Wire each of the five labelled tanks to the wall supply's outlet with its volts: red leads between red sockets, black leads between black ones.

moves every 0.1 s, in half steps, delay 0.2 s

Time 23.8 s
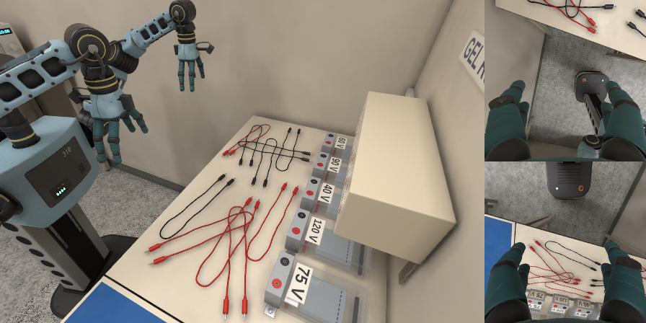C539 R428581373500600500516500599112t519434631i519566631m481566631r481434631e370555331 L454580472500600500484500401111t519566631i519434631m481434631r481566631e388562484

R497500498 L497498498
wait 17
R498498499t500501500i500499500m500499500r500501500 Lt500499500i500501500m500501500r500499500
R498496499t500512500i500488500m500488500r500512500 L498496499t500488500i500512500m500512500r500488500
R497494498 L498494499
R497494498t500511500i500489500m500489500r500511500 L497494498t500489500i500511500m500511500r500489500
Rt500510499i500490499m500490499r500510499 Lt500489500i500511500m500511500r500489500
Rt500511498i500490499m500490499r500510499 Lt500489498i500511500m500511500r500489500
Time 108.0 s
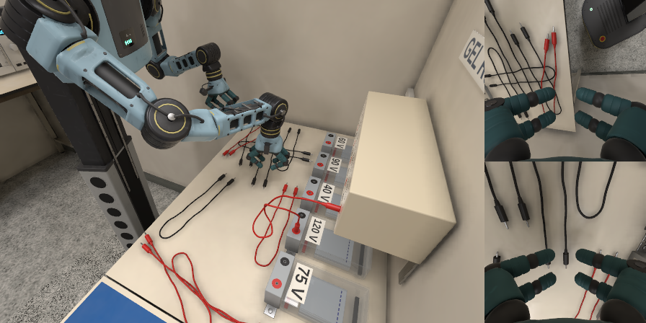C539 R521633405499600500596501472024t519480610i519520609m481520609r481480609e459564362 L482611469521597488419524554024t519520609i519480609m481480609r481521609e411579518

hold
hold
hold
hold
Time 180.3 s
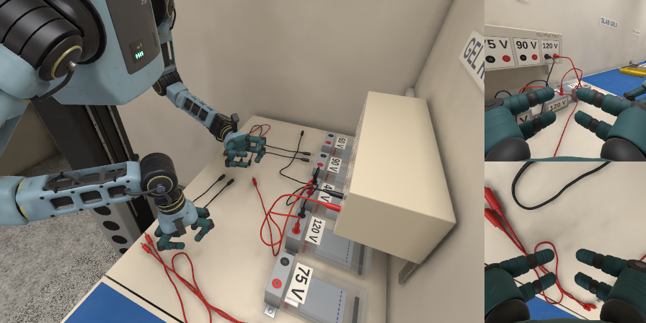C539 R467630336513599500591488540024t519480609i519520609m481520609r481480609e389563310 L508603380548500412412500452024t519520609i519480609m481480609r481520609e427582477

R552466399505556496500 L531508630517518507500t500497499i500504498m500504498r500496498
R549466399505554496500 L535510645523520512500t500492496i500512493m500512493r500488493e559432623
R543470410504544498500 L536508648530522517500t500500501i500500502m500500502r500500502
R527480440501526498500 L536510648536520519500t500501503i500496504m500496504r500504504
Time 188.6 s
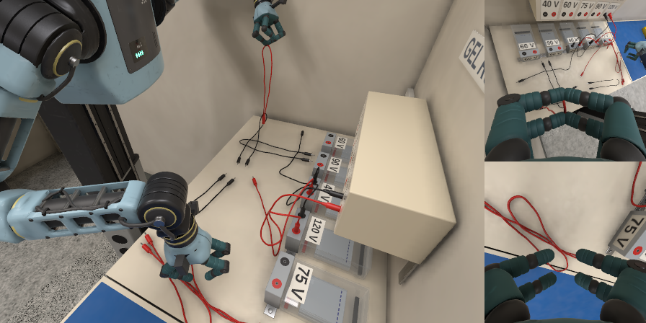C539 R479622312515599499599485499024t519480609i519520609m481520609r481480609e394566310 L526551468520580443430470435000t519504607i519495608m481495607r481505607e443508527

L457510329
L451508310
L449508299501500498500
L447508292
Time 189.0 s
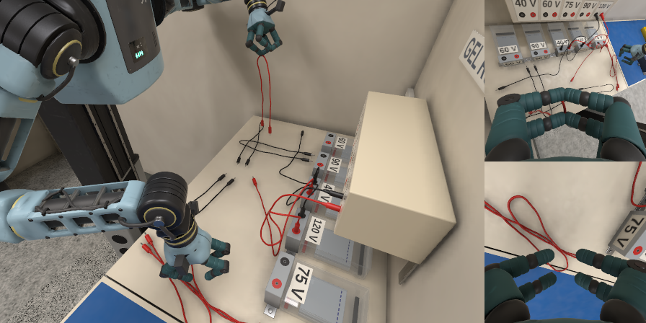C539 R479622312515599499599485499024t519480609i519520609m481520609r481480609e394566310 L519553443519581444431471434000t519504607i519495608m481495607r481505607e452519526

L445508291503498500500
L444508295
L445508308
L449510329501500498500
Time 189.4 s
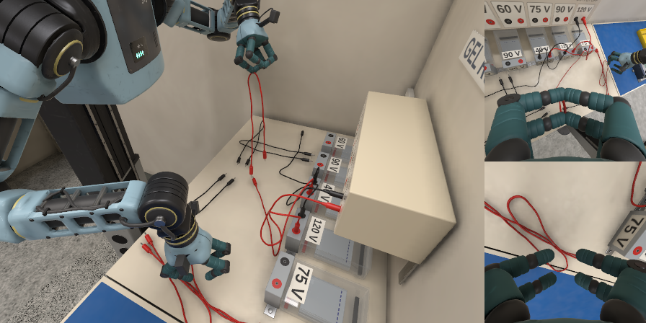C539 R479622312515599499599485499024t519480609i519520609m481520609r481480609e394566310 L511555408519581445431472433000t519504607i519495608m481495607r481505607e478541508

L456510351503500500500e560504351
L464514377e539496372
L471518401504498501500e524494396
L480532429506498502500
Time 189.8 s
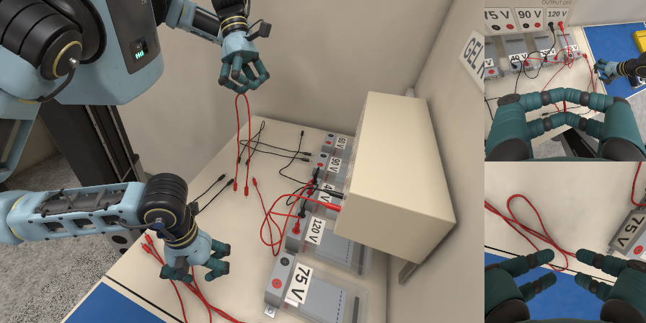C539 R479622311515599499599485499024t519480609i519520609m481520609r481480609e394566310 L504556381520582447431473433000t519504607i519495608m481495607r481505607e496546478

L492544457509496502500
L509554494510496503500
L523556527513496502500
L530554544515496503500
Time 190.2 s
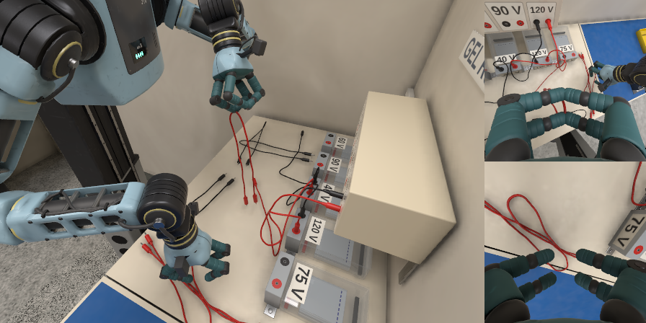C539 R479622311515599499599485499024t519480609i519520609m481520609r481480609e394566310 L501562365520585451432476430000t519504607i519495608m481495607r481505607e499546463

L530552547515496503500
L528552543515496503500
L526552539516496502500
L526558539516496502500
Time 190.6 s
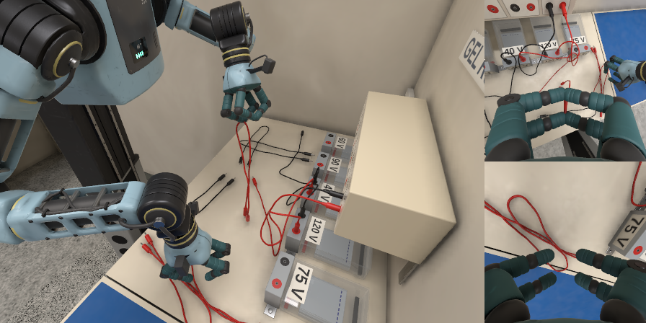C539 R479622311515599499599485499024t519480609i519520609m481520609r481480609e394566310 L506571372519589458435480427000t519504607i519495608m481495607r481505607e497548466

L528564543516496502500e494504525
L537588554516496502500e488510536
L546612566516496502500e481516543
L555642580516494502500e472526549
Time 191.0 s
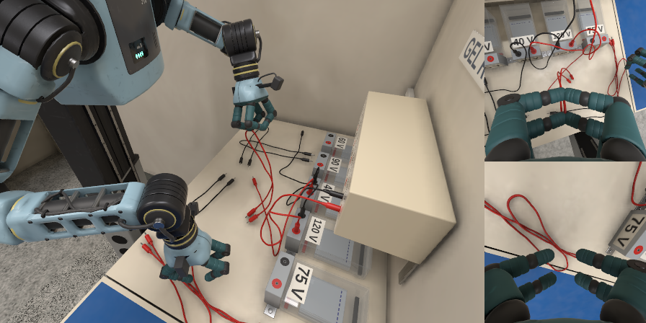C539 R479622311515599499599485499024t519480609i519520609m481520609r481480609e394566310 L511582379519593467437486424000t519504607i519495608m481495607r481505607e496549470

L560664587516494502500e467530545
L563678591516496502500e465534534
L561680589516496502500e470534518
L552666581514496501500e476532502
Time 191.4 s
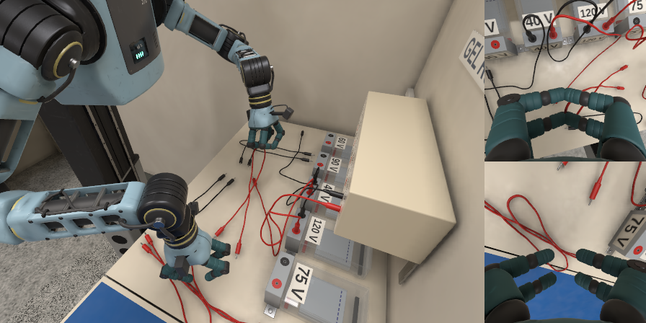C539 R479622311515599499599485499024t519480609i519520609m481520609r481480609e394566310 L519603390518595476439492421000t519504607i519495608m481495607r481505607e492553478

L545642568513496499500e483528490
L530598547510496500500e489520485
L517560527507498500500e495512484
L508526513
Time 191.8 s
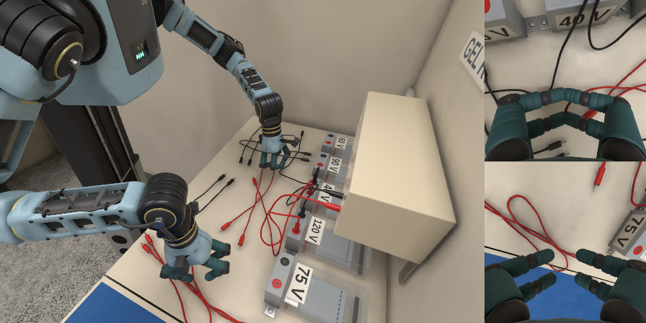C539 R479622311515599499599485499024t519480609i519520609m481520609r481480609e394567310 L530634405517598486441498419000t519504607i519495608m481495607r481505607e488558479

hold
hold
hold
hold
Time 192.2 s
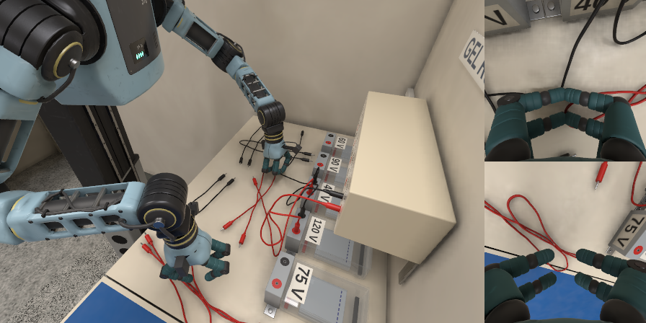C539 R479622311515599499599485499024t519480609i519520609m481520609r481480609e394566310 L531640408516598488441500419000t519504607i519495608m481495607r481505607e487560477

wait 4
L499506502t500488488i500520478m500518481r500482480
L499512502t500500496i500507490m500506492r500494492
L499514502t500515501i500488499m500488500r500512500
L497510500t500519502i500480501m500481502r500519502
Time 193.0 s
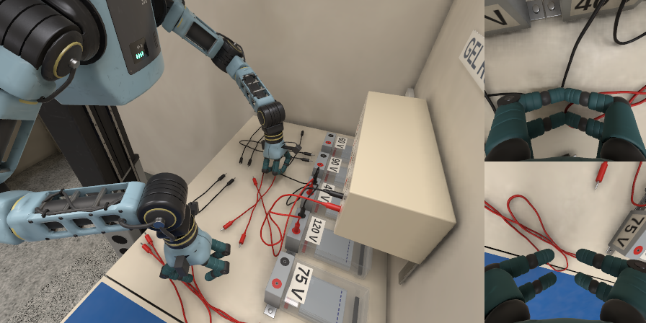C539 R479622311515599499599485499024t519480609i519520609m481520609r481480609e394566310 L531640408517598488441500419000t519504607i519495608m481495607r481505607e487560477

Lt500517503i500481503m500480503r500520503
Lm500487503r500513503
hold
L499498502
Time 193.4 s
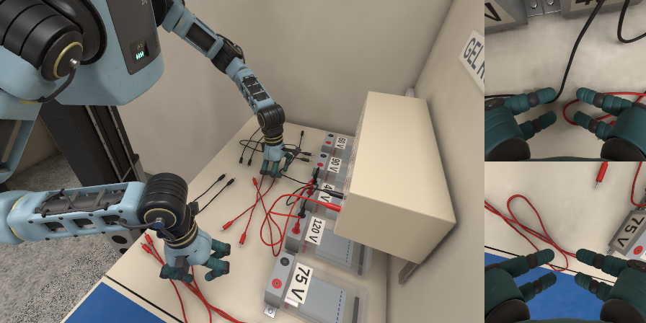C539 R479622311515599499599485499024t519480609i519520609m481520609r481480609e394566310 L531642408517598488441500419027t519522609i519479609m481478609r481522609e486561476

L499490502t500501500
L499478502
L499462502
L499450502
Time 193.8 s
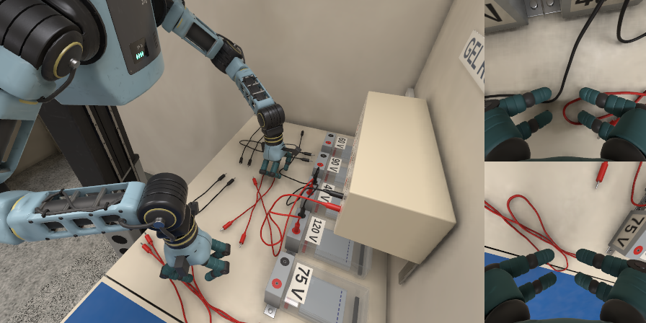C539 R479622311515599499599485499024t519480609i519520609m481520609r481480609e394566310 L531641408517598488441500419032t519524609i519476609m481475610r481525610e487561476

L499434502
L499428502
L499444502
hold
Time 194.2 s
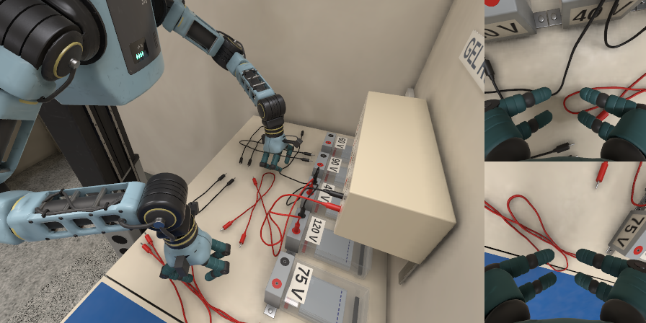C539 R479622311515599499599485499024t519480609i519520609m481520609r481480609e394566310 L531632408517598488441500419033t519525609i519476609m481475610r481525610e487558479

hold
hold
hold
R499500502502512501500 L483496523502514501500t500495500i500505500m500510500r500491500e498488523
R499500502503522500500 L467494545502530504500e492480548
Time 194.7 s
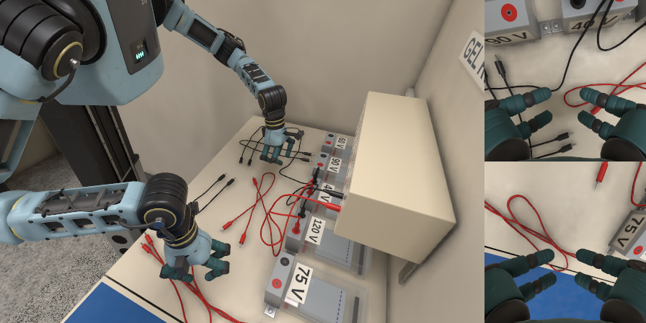C539 R479622311515599499599485499024t519480609i519520609m481520609r481480609e394566310 L531627408517598488441500419033t519525609i519476609m481475610r481525610e488557481

R499500502503522500500 L452492569502552504500t500495500i500505500m500505499r500495499e484470573
L442492579502566507500t500495500i500505500m500504499r500496499
L436492584500578507500t500498499i500503499m500503498r500497498
L437492583497582508500t500494496i500510494m500511494r500489494
